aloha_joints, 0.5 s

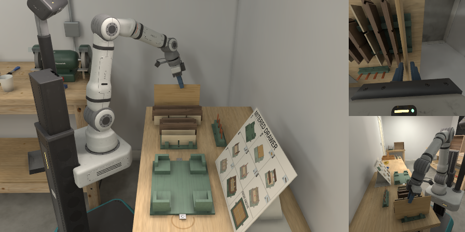R joints -3 5 113 -15 49 49, 529 -21 1008, 23 -18 -96, 61 79 0, 18. Torso joints 400. Camera -509 -1266 1717, 55 68 -48, 78 -62 1
[-0.047, 0.092, 1.976, -0.258, 0.860, 0.847, 0.16, 0.400]

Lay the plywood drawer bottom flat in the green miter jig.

[-0.037, 0.106, 1.988, -0.251, 0.828, 0.839, 0.00, 0.400]
